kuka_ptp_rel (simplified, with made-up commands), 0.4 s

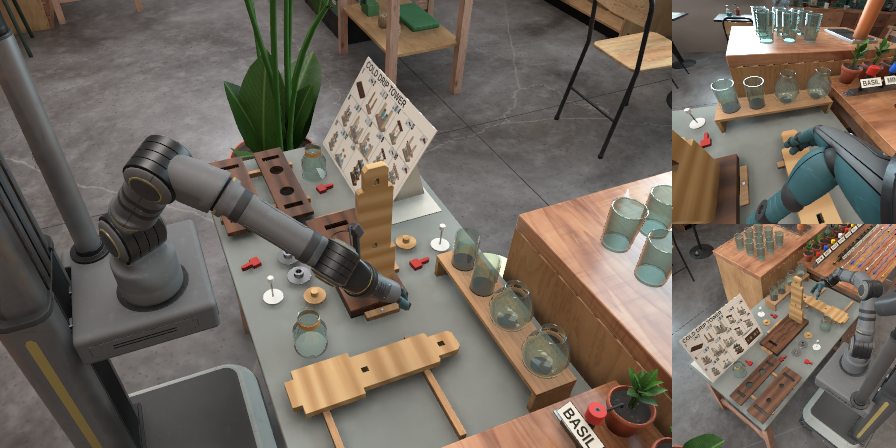R joints 63 29 24 95 26 41 -7, 481 -239 172, 13 60 -79, 74 -58 -33, 81, tips 13 -10 103, 18 89 104, 3 89 106. Torso joints 469. Base. Camera 169 -904 1011, 24 70 -67, 94 -34 -3

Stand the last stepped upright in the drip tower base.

PTP_REL {A1 -12.86, A2 -3.83, A3 -11.94, A4 2.18, A5 -16.20, A6 -3.57, A7 21.20}
